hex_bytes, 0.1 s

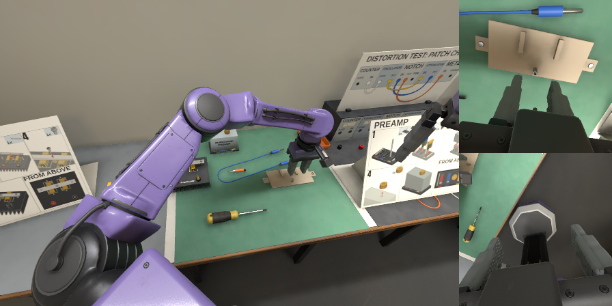R 337 238 202, 0 100 0, 81 0 -59, 94. L 241 545 447, 0 100 0, 98 0 18, 37. Base. Head 36 46. Camera 623, 0 72 70, 100 0 0

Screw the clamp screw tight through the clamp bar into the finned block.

8008008008008008000007FE7FC866800800800AE1800800800800800
